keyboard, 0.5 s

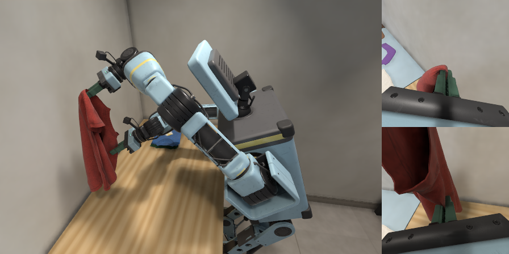R -333 553 674, -86 47 -20, -23 -2 97, 3. L -367 287 653, -77 49 -41, -48 -2 88, 3. Base. Camera 1650, 0 54 84, 100 -1 0

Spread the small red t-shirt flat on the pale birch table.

R> d30 r13 w39 i10 q9 l4 z3 L> d22 f3 s24 i11 q6 l3 x3
